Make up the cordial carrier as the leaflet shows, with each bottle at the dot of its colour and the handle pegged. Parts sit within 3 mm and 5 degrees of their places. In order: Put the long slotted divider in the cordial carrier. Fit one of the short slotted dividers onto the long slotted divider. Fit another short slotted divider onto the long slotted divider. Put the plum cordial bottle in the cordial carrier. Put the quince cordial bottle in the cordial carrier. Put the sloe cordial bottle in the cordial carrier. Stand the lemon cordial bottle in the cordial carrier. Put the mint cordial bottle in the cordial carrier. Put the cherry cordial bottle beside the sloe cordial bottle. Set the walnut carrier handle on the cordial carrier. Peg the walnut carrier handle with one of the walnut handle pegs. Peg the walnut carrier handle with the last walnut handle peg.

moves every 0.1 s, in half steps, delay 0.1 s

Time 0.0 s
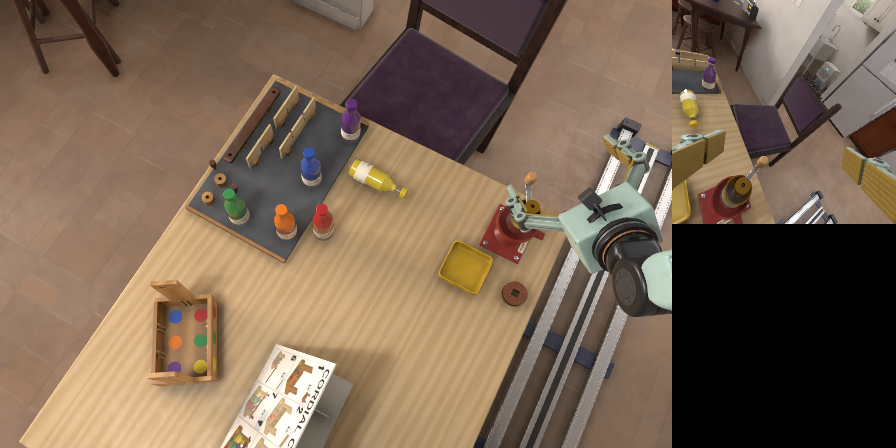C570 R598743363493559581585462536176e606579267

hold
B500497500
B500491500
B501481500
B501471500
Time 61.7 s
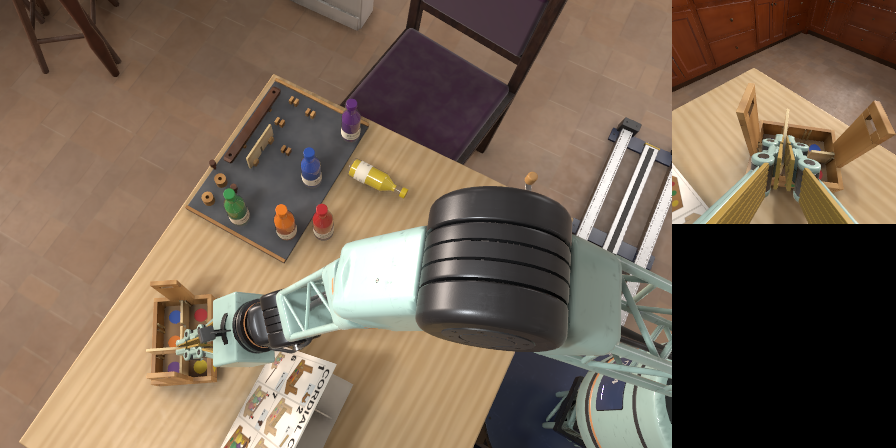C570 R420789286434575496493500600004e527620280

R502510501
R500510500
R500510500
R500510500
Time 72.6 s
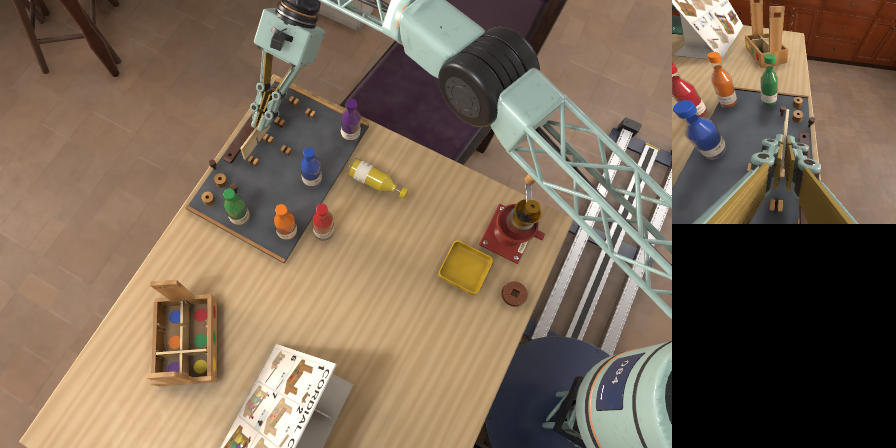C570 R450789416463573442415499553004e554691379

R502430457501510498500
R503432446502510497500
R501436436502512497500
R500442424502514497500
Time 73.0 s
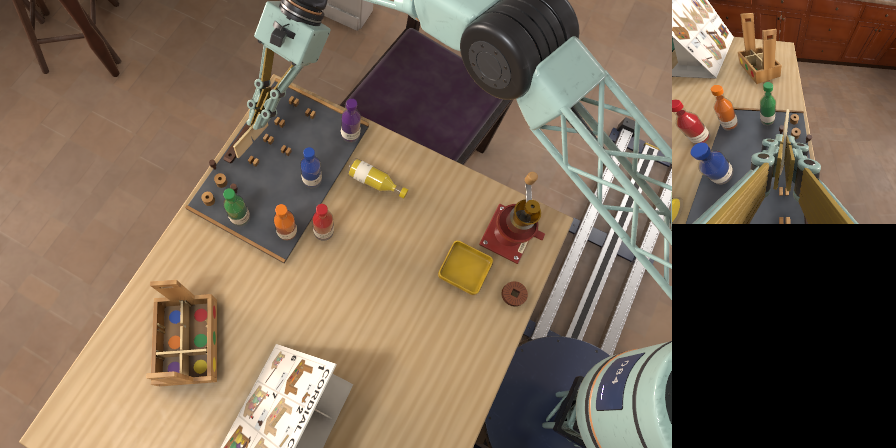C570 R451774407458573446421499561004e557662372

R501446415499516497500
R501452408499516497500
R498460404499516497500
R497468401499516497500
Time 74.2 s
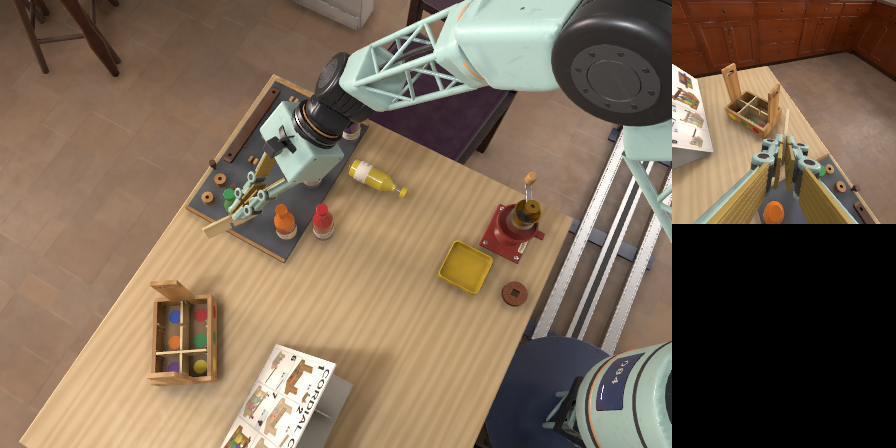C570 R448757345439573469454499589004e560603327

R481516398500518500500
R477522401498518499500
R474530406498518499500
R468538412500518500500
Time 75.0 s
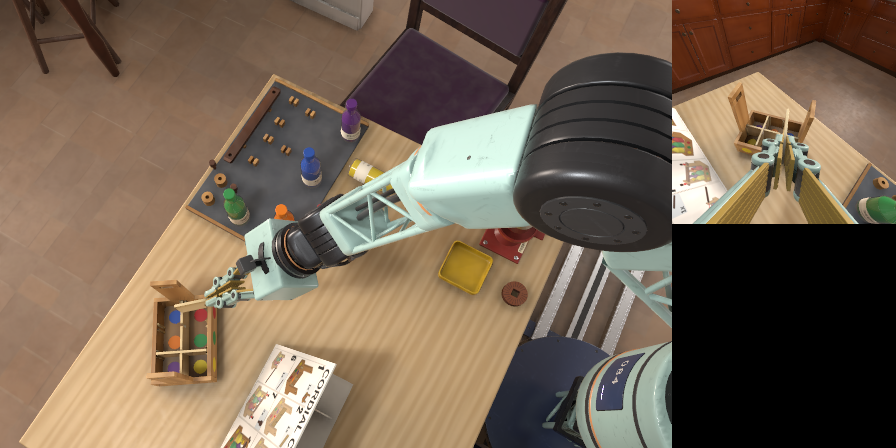C570 R436769305434574487481500598004e545603297

R437560484501512503500
R444550497501510503500
R454542499501508503500
R468530500501508503500
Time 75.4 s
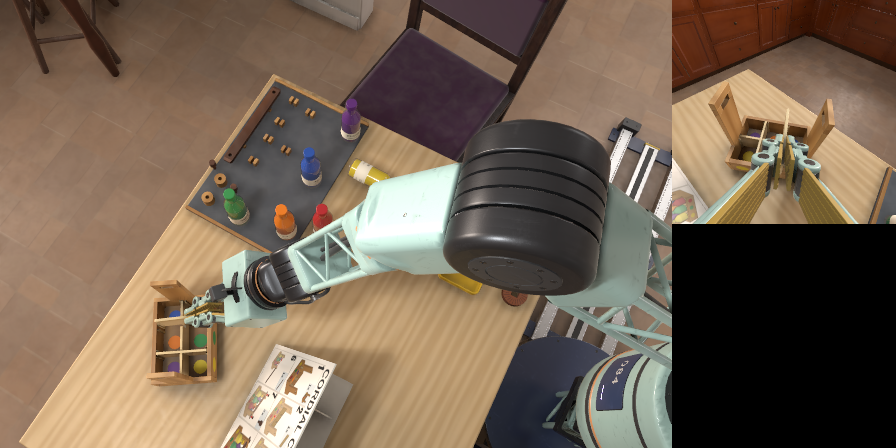C570 R423782300433574492489501599004e533615292

R476520502
R486512501
hold
R499498502
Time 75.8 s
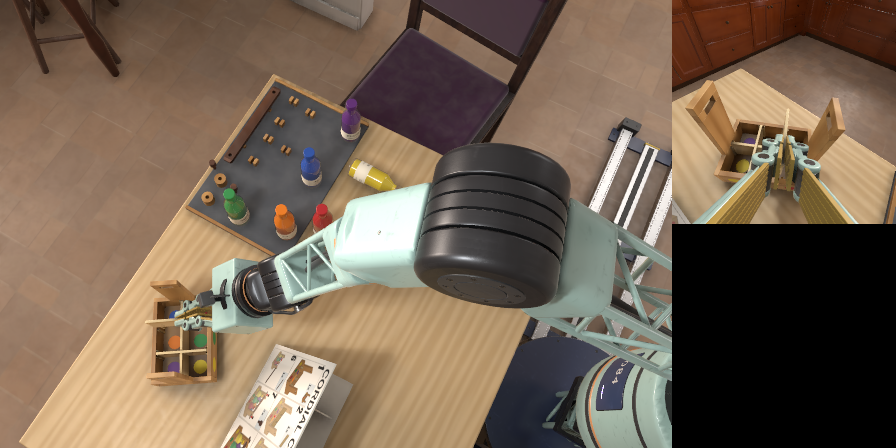C570 R418788300433574495493501600004e528621290

hold
hold
hold
R500502500
R500506500
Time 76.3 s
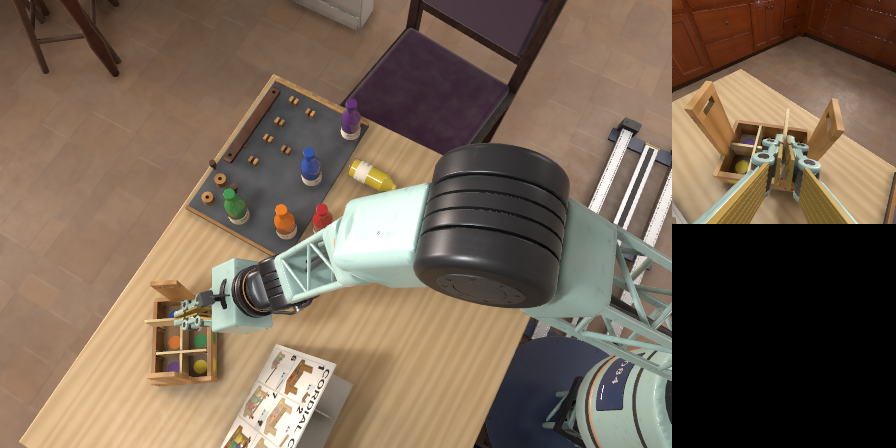C570 R417788300432573495493500600004e528621290

R502508501502502501500
R502510501
R503510499
R503512499501500498500
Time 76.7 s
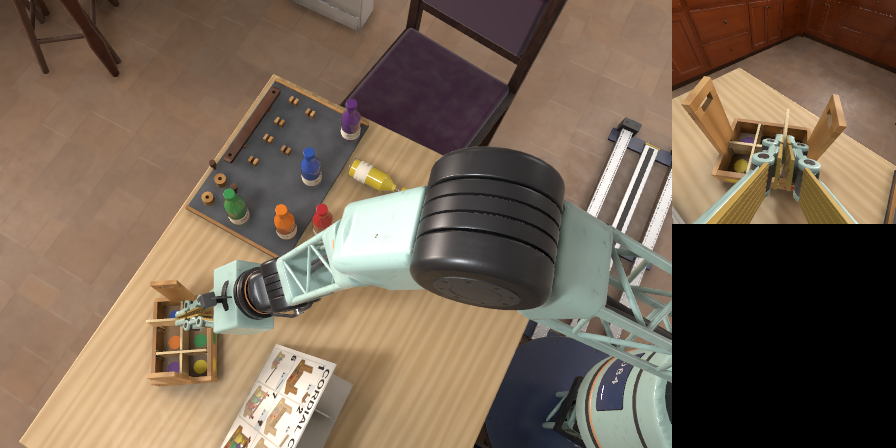C570 R418789300432573496493500600004e528622290

R502510501
R500510500
R500512500
R500512500
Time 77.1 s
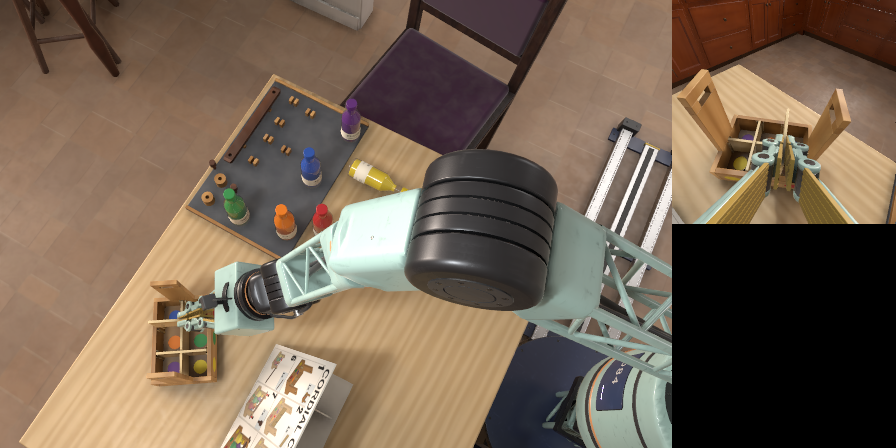C570 R418792300433574496493499600004e527624290

R500510500
R500510500
R500510500
R500510500
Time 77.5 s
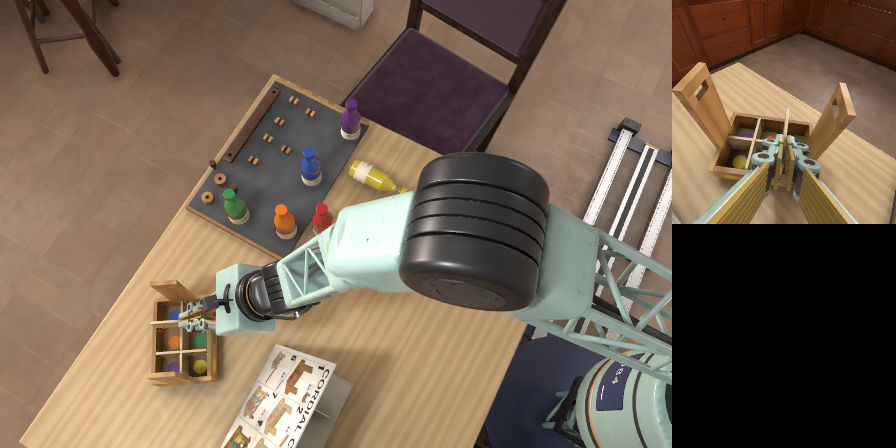C570 R418794300433574496493499600004e525626291

R500510500
R500512500
R500512500
R500512500
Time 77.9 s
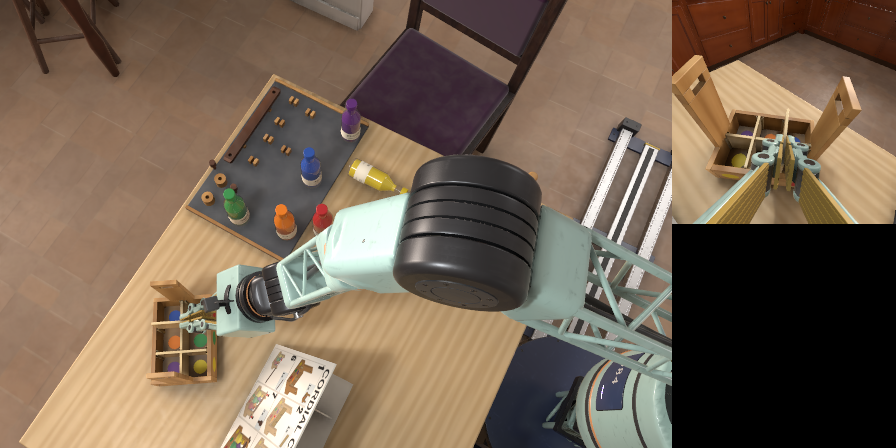C570 R418796300433574496493499600004e524627291

R500512500
R500512500
R500510500
R500510500
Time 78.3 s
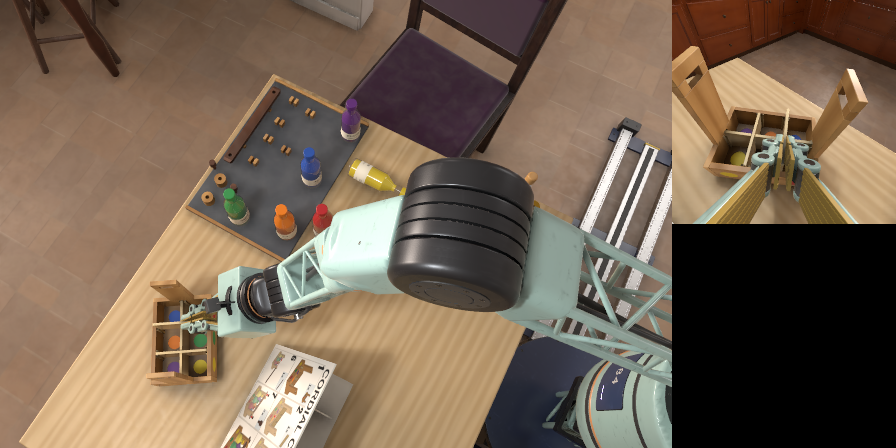C570 R418799300433574496493499600004e523629291

R500510500
R500510500
R500512500
R500512500
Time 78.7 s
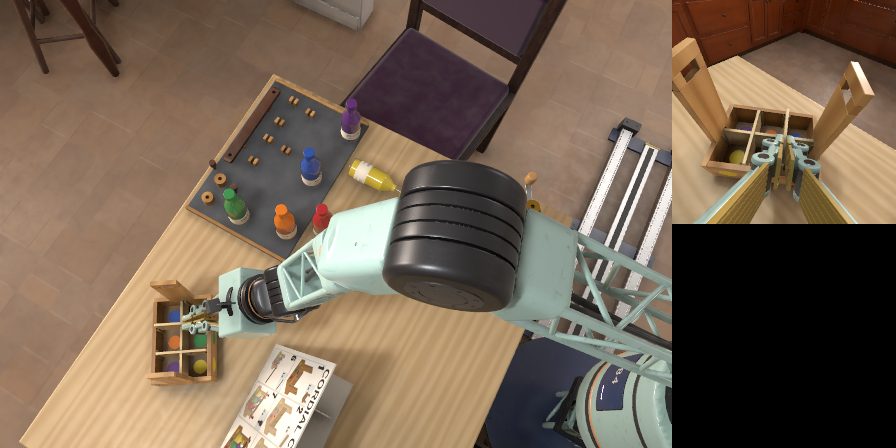C570 R418801300433574496493499600004e522631291

R500510500
R500510500
R500510500
R500512500
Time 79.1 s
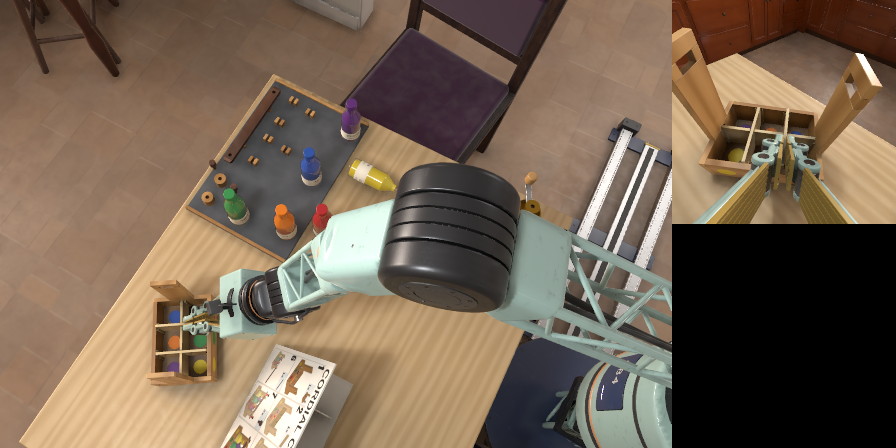C570 R418803300433574496493499600004e521633292

R500510500
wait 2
R500502500500500500510
R500502500500500500509
hold
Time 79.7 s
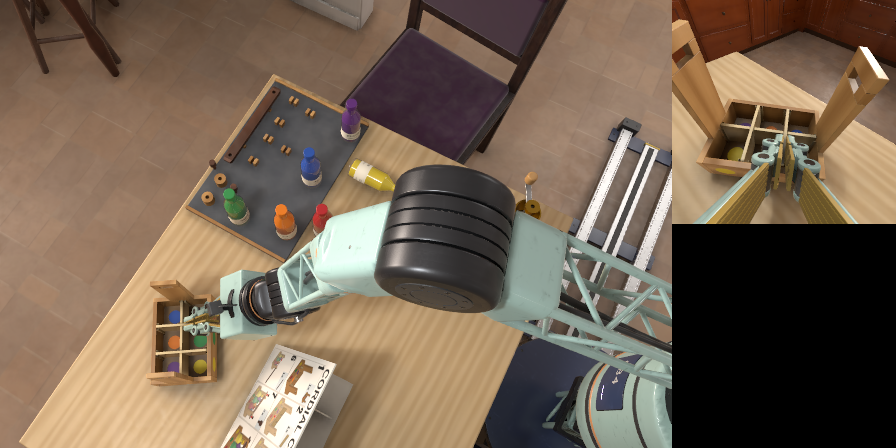C570 R418805300433574496493499600004e521634292

hold
hold
hold
R500484500
R502466501
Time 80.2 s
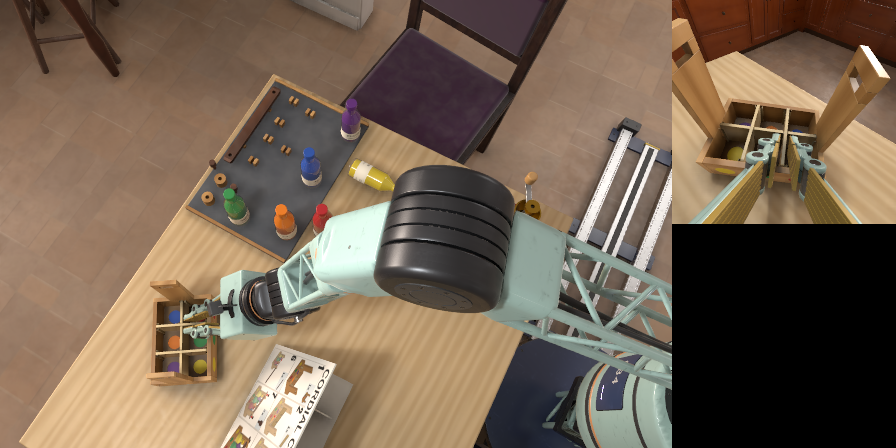C570 R418805300433574496493499600015e520634292

R502450504
R505446507500502500500
R517436522499502502500
R534428541501504503500
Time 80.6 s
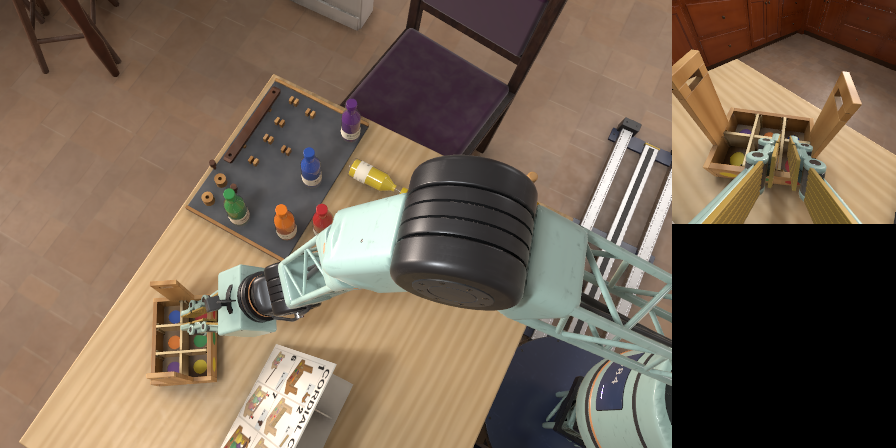C570 R418796301432573497494499600015e525627291

R548434560500504504500
R558446571500504504500
R563458578500506504500
R566462582500506504500
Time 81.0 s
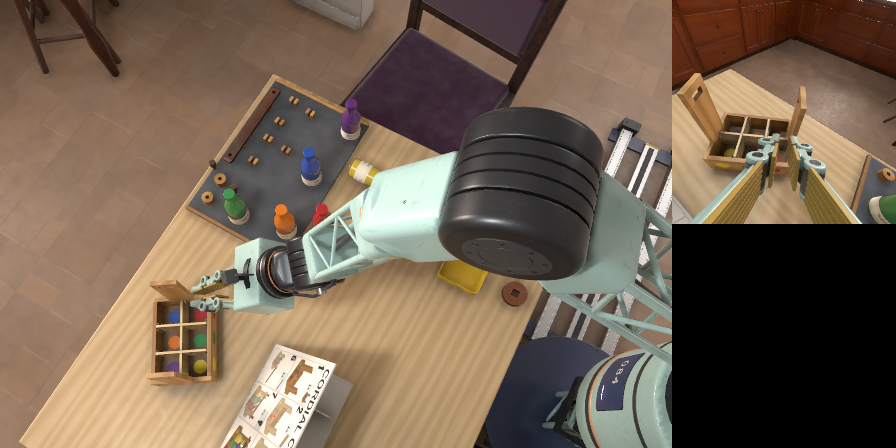C570 R428782313430571499497499600015e535615297

R567470583500506504500
R568476586500508504500
R568480586500508504500
R568482586500508504500
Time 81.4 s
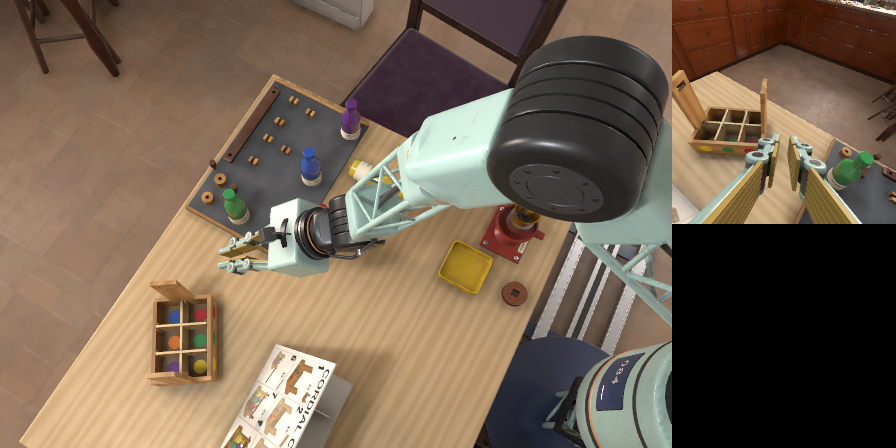C570 R443775330427568503503499600015e545608309

R570484587501508505500
R568486586501508505500
R570488587501508505500
R569488589501508505540
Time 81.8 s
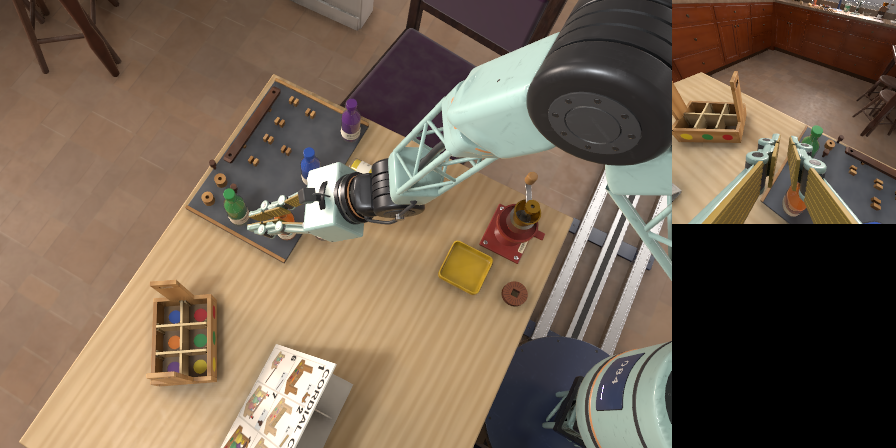C570 R457771348424565507508499600015e555605321

R567490588501508505540
R567492588500510504540
R570496587500510504534
R570496587501508505500
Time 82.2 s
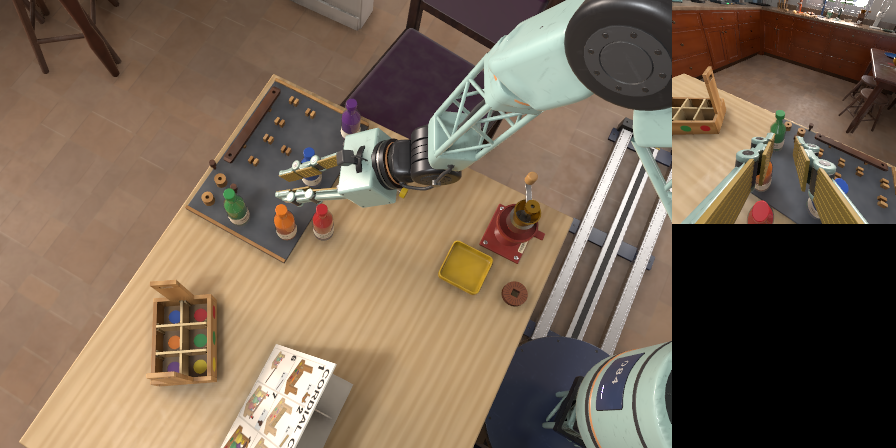C570 R472769367422562512514499599041e566604334

R568496586501508505500
R568496586501508505500
R568498586501508505500
R569502589501508505500
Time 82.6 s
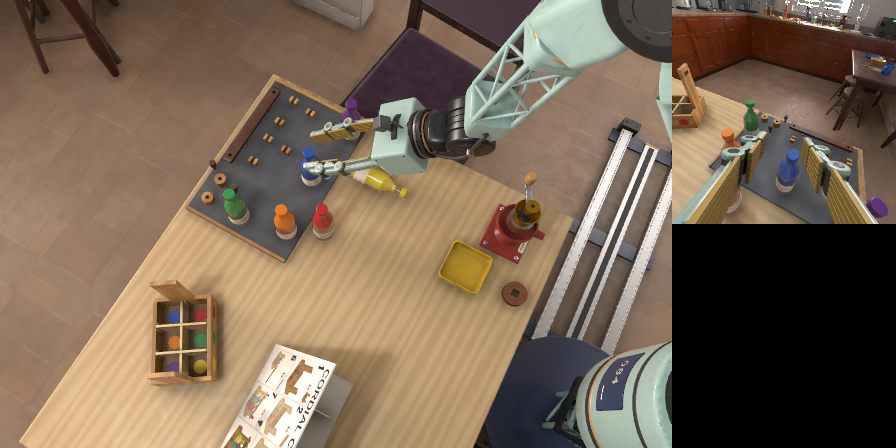C570 R487768386421559516520499598061e577605347

R567502588501508505500
R567502588500506504500
R565506584500506504500
R560508579501506503500
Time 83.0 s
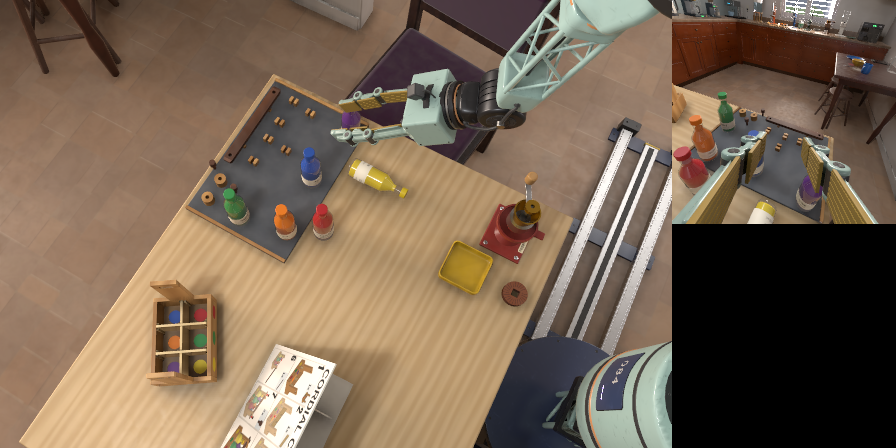C570 R502768405419555520524500597061e589608360

R542508559
R525510540502504501500
R511508520
hold
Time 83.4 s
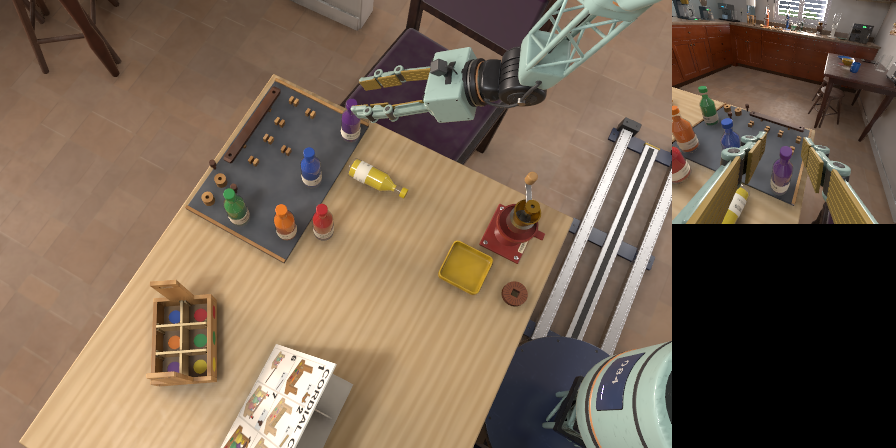C570 R511770418419554522526500596061e597612369

hold
hold
R492512502500500500480
R486524504
